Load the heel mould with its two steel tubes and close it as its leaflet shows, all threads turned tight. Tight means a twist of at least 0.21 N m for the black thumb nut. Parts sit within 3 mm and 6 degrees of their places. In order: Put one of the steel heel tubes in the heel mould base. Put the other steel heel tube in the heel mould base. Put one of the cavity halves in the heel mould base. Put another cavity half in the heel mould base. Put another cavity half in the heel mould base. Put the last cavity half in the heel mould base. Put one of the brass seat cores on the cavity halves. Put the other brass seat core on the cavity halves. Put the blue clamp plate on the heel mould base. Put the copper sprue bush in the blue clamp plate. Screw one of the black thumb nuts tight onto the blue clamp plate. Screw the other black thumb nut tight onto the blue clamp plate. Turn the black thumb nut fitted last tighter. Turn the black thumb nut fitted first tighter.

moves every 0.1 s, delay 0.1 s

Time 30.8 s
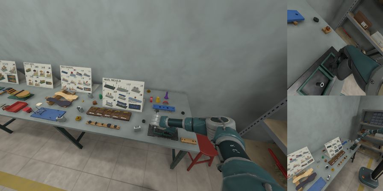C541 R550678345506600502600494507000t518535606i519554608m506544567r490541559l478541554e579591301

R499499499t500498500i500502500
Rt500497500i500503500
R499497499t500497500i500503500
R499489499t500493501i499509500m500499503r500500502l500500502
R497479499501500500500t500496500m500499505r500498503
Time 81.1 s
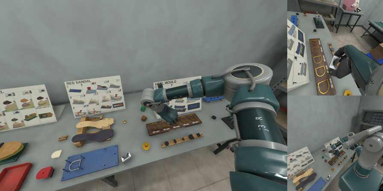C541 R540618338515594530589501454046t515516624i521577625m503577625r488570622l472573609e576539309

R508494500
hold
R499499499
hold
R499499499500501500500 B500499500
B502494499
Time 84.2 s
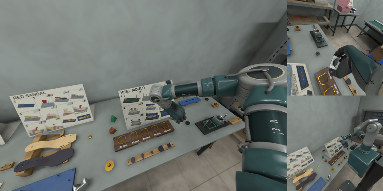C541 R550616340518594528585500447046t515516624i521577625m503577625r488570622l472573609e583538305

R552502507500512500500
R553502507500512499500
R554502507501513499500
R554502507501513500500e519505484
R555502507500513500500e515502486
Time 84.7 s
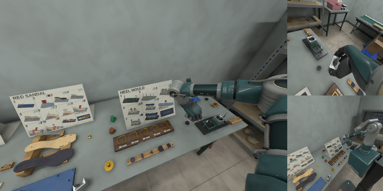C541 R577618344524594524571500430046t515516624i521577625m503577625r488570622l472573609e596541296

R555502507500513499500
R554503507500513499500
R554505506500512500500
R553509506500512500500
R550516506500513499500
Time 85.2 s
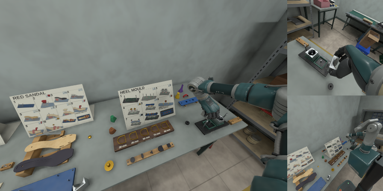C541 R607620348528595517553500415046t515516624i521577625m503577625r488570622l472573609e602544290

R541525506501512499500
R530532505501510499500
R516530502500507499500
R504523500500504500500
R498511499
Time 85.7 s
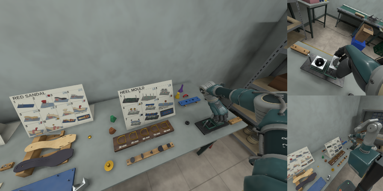C541 R626633350531594511535499406046t515516624i521577625m503577625r488570622l472573609e598554295

R498503498
R498499498
hold
hold
hold
R498498498t500521496i501487498m500492499
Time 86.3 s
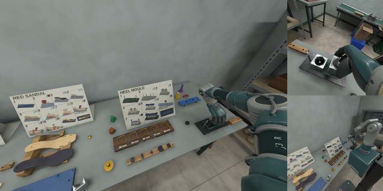C541 R627638350531594510533499406046t515516624i521577625m503577625r488570622l472573609e597556296

hold
hold
hold
R499502499501502500500
R499507499501503500500t503521496i499488498
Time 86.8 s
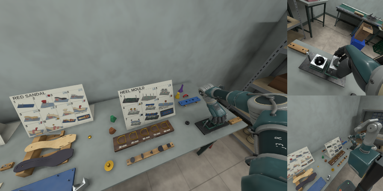C541 R626637350531594510534499406046t513516624i522577625m503578626r488570622l472573609e597556296

R499513499
R499515499
R499515498500500500500
R499512498
R499509498
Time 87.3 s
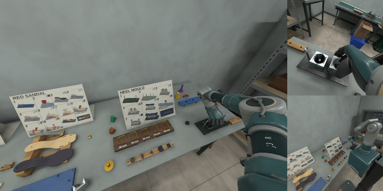C541 R627645350531594510531500405046t514516624i521577625m503577626r488570622l472573609e595561298

R499508499
R499508499
R499507499
hold
hold
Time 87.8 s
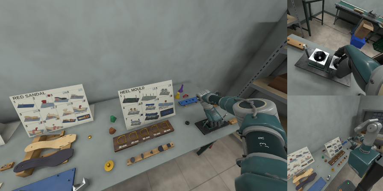C541 R627650351531594510531500405046t514516624i521577625m503577626r488570622l472573609e593565299

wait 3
Rt501511498i500494499m500496499
Rt500499500i500499500m500499500
Ri500501500m500501500r500501500l500501500
Rt500499500i500502500m500502500r500502500l500502500
Rt500499500i500503500m500503500r500503500l500503500
R499497499t500498500i500503500m500503500r500504500l500504500
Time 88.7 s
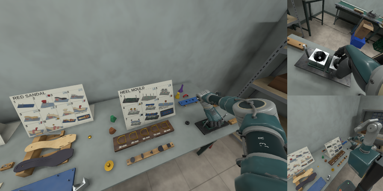C541 R627650351531594510531500405049t514514624i521578625m503578626r488571622l472573609e593565299

R499489498t501492500i500508500m500508500r500512500l500513500
R497480498500499500500t501492500i500508500m500508499r500513500l500515500
R485474496500495500500t501494500m501506499r500512500
R471472494500489499500
R459476491500485499500
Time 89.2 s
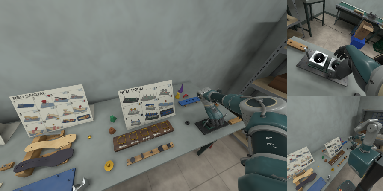C541 R626645350531594511532500405065t515507624i521587625m503587626r488584622l472589609e596559297

R452483491501484499500
R449487491501484499500t500501500
R448489491500484499500
R448490490500484499500
R448491491501483499500e492491507
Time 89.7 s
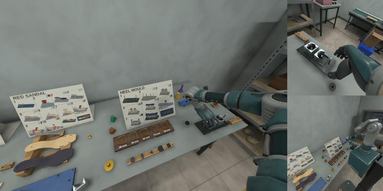C541 R600634347528594521559500420067t515506624i521588625m504588625r488588622l472591609e600550293

R448491491501483499500e488490510
R448491491500484500500
R448491490500484500500
R448491491501483500500
R448493491501483499500
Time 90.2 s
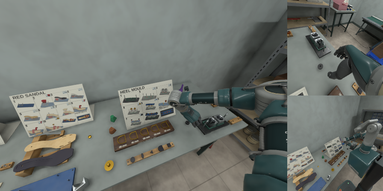C541 R573629343522593530581500441067t515506624i521588625m504588625r488588622l472591609e595545298

R449495490501484499500
R452501491500485500500
R457507492500486500500
R471513494501489500500
R484515496501492500500
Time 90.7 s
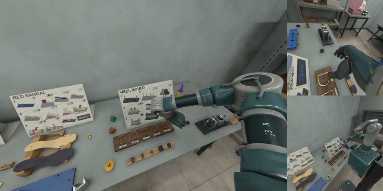C541 R550628339514592536594499465067t515506624i521588625m504588625r488588622l472591609e582545307

R495509498e495502503
R498503499
hold
hold
B499501500
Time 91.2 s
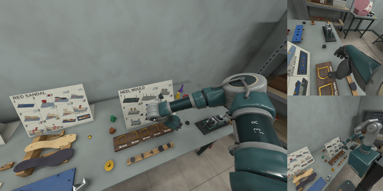C541 R544633338511592538597500474067t515506624i521588625m504588625r488588622l472591609e578547309

R500499499 B495504503
B487511509
B477519517
B467527523
B459533528
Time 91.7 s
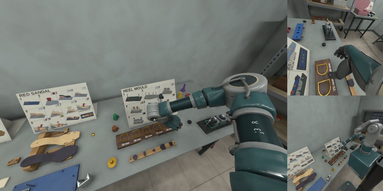C541 R543633337510592537597500474067t515506624i521588625m504588625r488588622l472591609e577547308

B454537531
B450540534
B448541536
B449540536
B451538534
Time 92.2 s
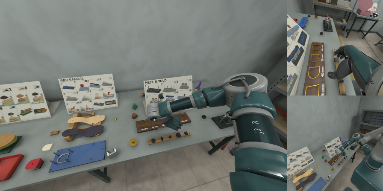C541 R544633338511592538597500474067t515506624i521588625m504588625r488588622l472591609e575547307

B456535530
B462531526
B470525521
B478518516
B488510509
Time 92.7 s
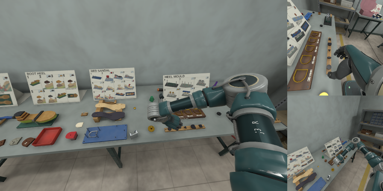C541 R544633339511592538596500474067t515506624i521588625m504588625r488588622l472591609e580547310

hold
hold
hold
hold
hold
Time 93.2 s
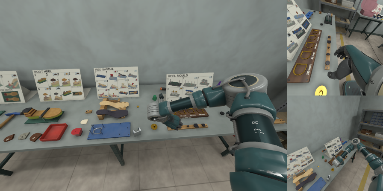C541 R544633338510592537596500474067t515506624i521588625m504588625r488588622l472591609e579547309

hold
hold
hold
R489502497500496500500
R477504495501492500500
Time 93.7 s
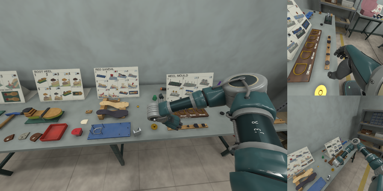C541 R544633338511592538597500474067t515506624i521588625m504588625r488588622l472591609e579547309

R463506492501488500500
R454508491501484500500
R448509490501482500500
R447510489501481500500
R446510489501480500500
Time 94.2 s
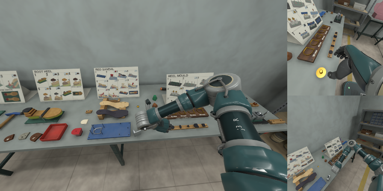C541 R527636335503592540600500494067t515506624i521588625m504588625r488588622l472591609e565550315

R446511489501480500500
R448510490501481500500
R453509491501483500500
R463506493501487501500
R475504494501491501500
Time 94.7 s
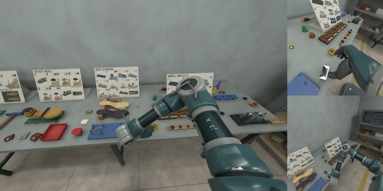C541 R497642330488591540595499531067t515506624i521588625m504588625r488588622l472591609e543555319

R487502496
R496501498500498500500
hold
hold
hold
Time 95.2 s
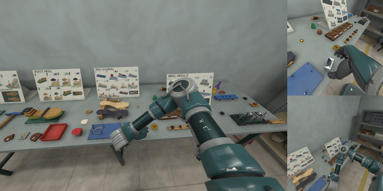C541 R490643329484591539592500540067t515506624i521588625m504588625r488588622l472591609e538557319

hold
hold
R500500500
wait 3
R500505502
R500512505e503510500
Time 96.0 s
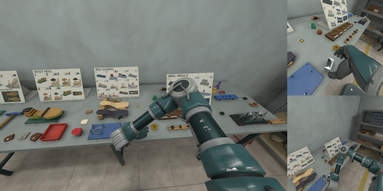C541 R490643329483591539592500540067t515506624i521588625m504588625r488588622l472591609e539557319

R499517507500499500500e505520499
R498519508e504519499
R498516507e500513499
R497512505
R497506502
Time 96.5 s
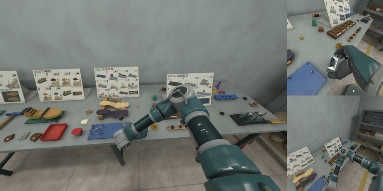C541 R490652333483591538591500540067t515506624i521588625m504588625r488588622l472591609e539564318

hold
R499500499
hold
Rt500503500i500497500m500497500r500498500l501496500
R499500499t500506500i500495500m500495500r500496500l501494500
Ri500495500m500495500l500494500
R499501499t500505500i500495500m500495500r500495500l500495500
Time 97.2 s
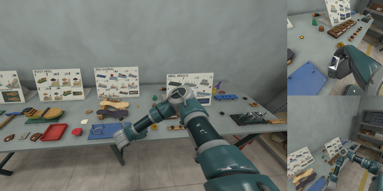C541 R490653334483591538591500540060t515510624i521584625m504585625r488585622l473585609e539565318

Rt500504500i500495500m500495500r500495500l500494500
Rt500504500i500495500m500495500r500495500l500494500
Rt500504500i500495500m500495500r500495500l500495500
Rt500504500i500495500m500495500r500495500l500494500
Rt500501500i500499500m499500500r500494500l500498500
